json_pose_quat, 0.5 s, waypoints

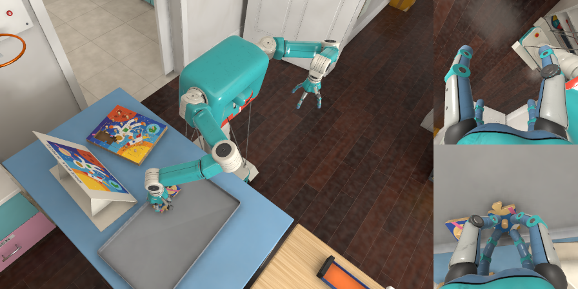R 174 -605 39, -1 0 -100, -79 -61 1, 26, tips 0 -19 123, 20 0 123, 0 20 123, -19 0 123. L 369 205 211, 0 0 -100, 0 -100 0, 126, tips 0 73 123, 73 0 123, 0 -73 123, -73 0 123. Base. Camera 677 -901 1277, -35 46 -82, 76 65 5
{"right": {"position": [0.174, -0.605, 0.039], "rotation": [0.001, 0.899, -0.439, -0.004], "gripper": 0.026, "thumb": [0.000, -0.019, 0.123], "index": [0.020, 0.000, 0.123], "middle": [0.000, 0.020, 0.123], "ring": [-0.019, 0.000, 0.123]}, "left": {"position": [0.369, 0.205, 0.211], "rotation": [0.000, -1.000, 0.000, 0.001], "gripper": 0.126, "thumb": [0.000, 0.073, 0.123], "index": [0.073, 0.000, 0.123], "middle": [0.000, -0.073, 0.123], "ring": [-0.073, 0.000, 0.123]}, "base": [0.000, 0.000, 0.000]}

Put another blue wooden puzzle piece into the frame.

{"right": {"position": [0.173, -0.605, 0.030], "gripper": 0.006, "thumb": [0.000, -0.010, 0.123], "index": [0.010, 0.000, 0.123], "middle": [0.000, 0.009, 0.124], "ring": [-0.008, 0.000, 0.124]}}
